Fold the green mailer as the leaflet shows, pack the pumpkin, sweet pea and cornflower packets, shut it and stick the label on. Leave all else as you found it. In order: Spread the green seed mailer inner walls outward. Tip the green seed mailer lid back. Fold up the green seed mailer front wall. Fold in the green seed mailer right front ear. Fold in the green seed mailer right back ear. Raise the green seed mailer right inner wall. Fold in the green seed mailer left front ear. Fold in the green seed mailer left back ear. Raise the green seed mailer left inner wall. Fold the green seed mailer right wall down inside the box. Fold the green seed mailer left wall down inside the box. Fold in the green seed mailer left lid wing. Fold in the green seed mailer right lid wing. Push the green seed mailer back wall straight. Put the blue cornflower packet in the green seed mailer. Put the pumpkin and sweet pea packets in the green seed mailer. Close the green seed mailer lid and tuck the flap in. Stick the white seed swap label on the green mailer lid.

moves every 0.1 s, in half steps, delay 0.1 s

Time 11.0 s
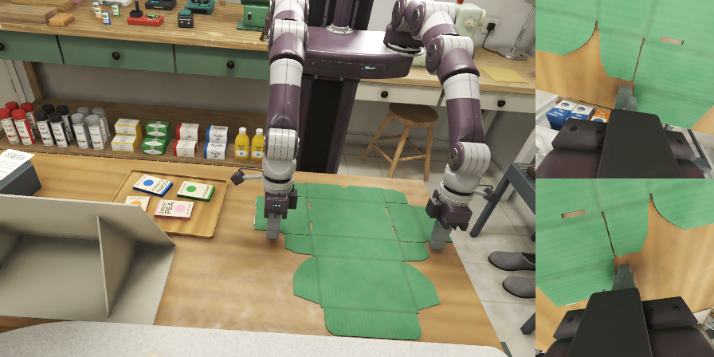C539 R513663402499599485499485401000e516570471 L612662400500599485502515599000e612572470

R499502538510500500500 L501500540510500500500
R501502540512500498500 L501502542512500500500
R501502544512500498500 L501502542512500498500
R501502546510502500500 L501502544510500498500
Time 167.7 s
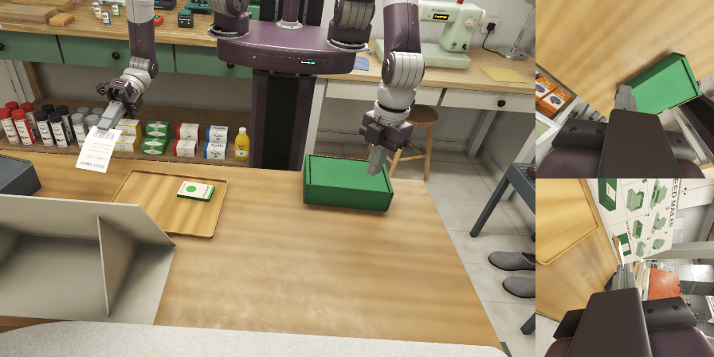C539 R411625446479533408492406467000e431538510 L569624418500600496438504578000e568528479

R614498497500496500500
R614498497500496500500
R612498497500496500500
R610498497500496500500
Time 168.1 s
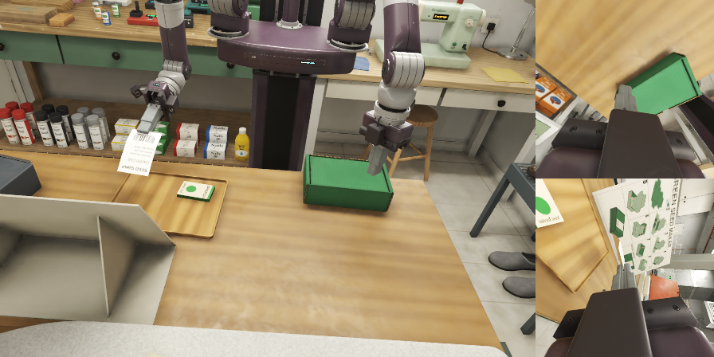C539 R435625445481534408493406466000e446536503 L569624418500600495438504578000e568528479

R612498497500496498500
R612498499500496498500
R612496499
R610496497500496500500
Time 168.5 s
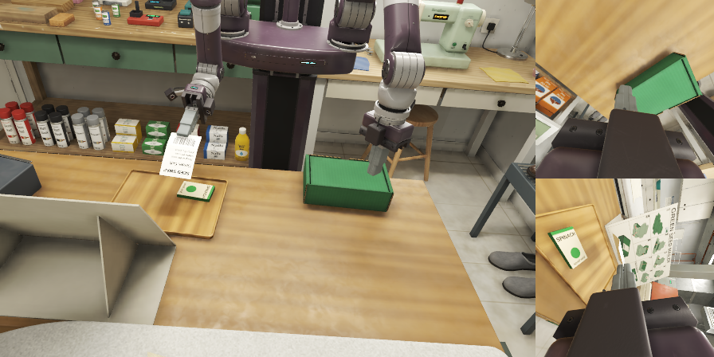C539 R459625444483535408494406466000e467536498 L569624418500600495438504578000e568528479

R610498497502496498500
R610498499502496498500
R612498499
R612496499500496500500
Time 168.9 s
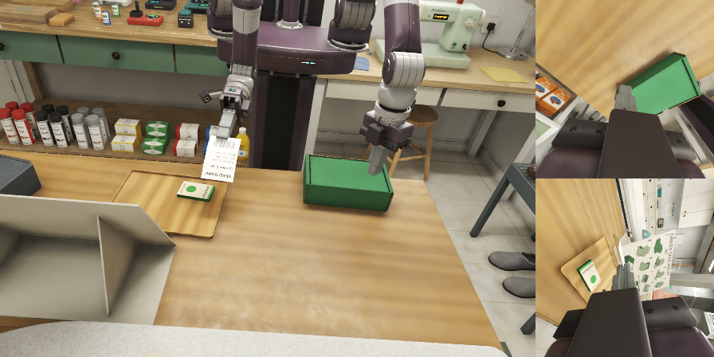C539 R483625443485536408494407465000e489535500 L569624418500600495438504578000e568528479

R610498499502496500500
R608498499502496498500
R608498499502496498500
R608496499502496498500
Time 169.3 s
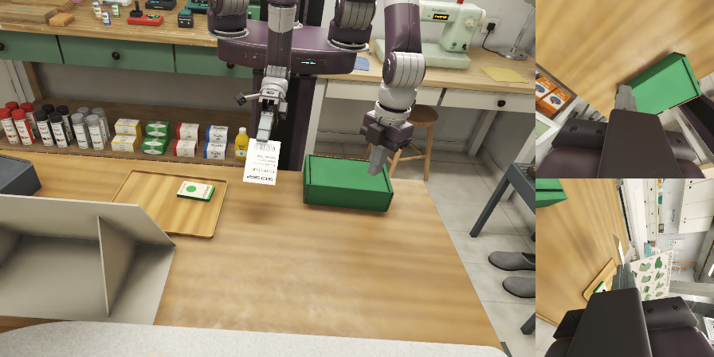C539 R507624443486536408495407464000e507535505 L569624418500600495438504578000e568528479

R608498499502496498500
R604498499502496500500
R596496500502496500500
R574496501
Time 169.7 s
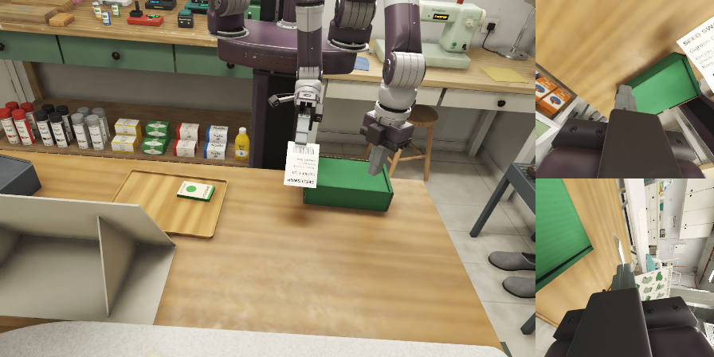C539 R530624442488537408496407463000e519537511 L569624418500600495438504578000e568528479

R550498502
R524498501500498498500
hold
hold
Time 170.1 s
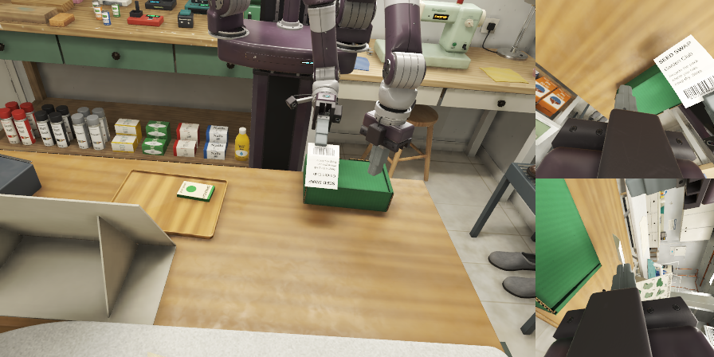C539 R540624441489537408496407463000e525539513 L569624418500600495438503578000e568528479

hold
hold
hold
R496498502
hold
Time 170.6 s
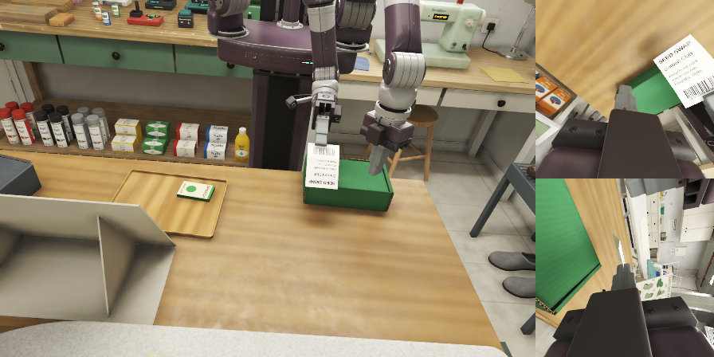C539 R540624441490538408496407463000e525538513 L569624418500600495438503578000e568528479

hold
hold
B496501502
B484506506
B470511512
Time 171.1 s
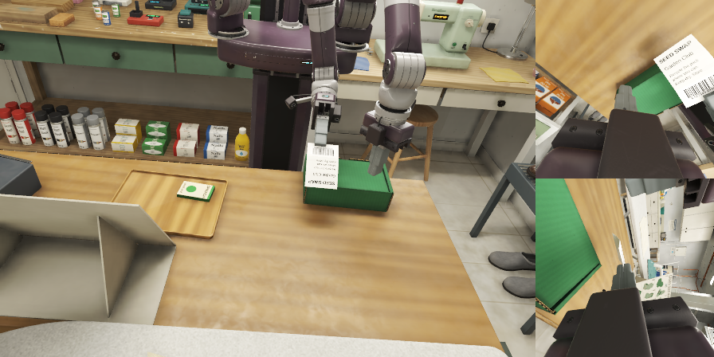C539 R540624442490538408496407463000e525538513 L570624418500600496438503578000e568528480

B459514516
B457515517
B463514515
R494502494 B476509510
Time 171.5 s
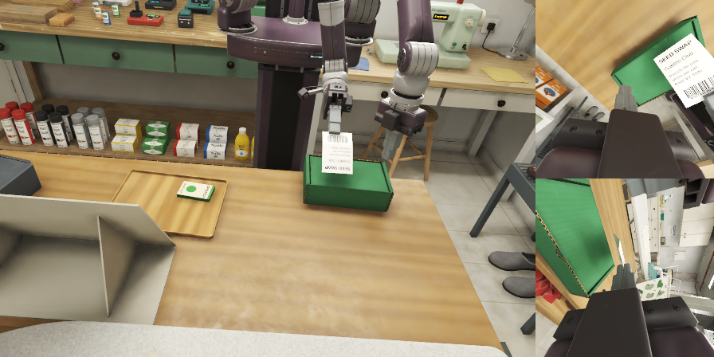C539 R552624459494537407497407463000e534538529 L583623437500600495434504575000e579527497

hold
hold
hold
hold
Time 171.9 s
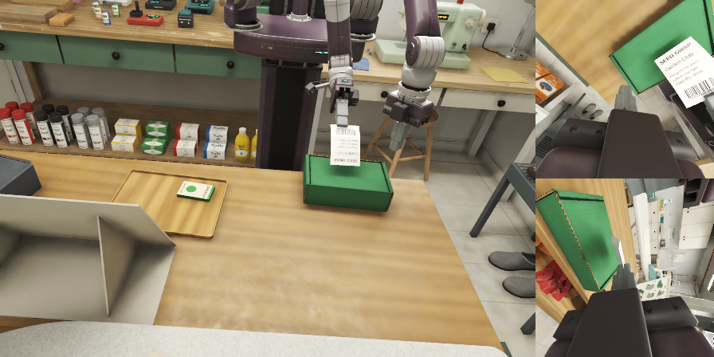C539 R556624464495537407498407463000e537538534 L588624442500600495433504574000e582529503

hold
hold
hold
hold
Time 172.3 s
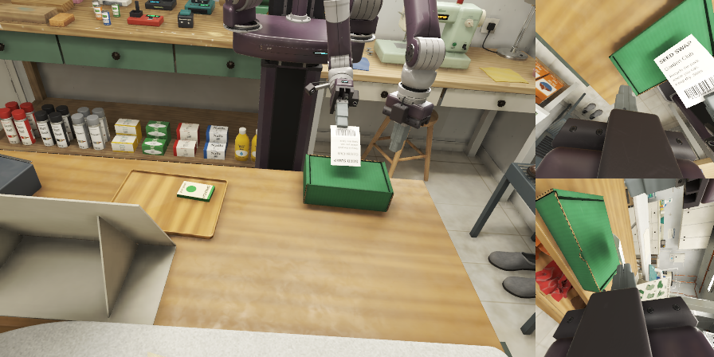C539 R557624465495537407498407463000e537538535 L588624443500600495433504574000e582528503

hold
hold
R496504488500502500500 L482502502
R493514468500504502500 L460508495
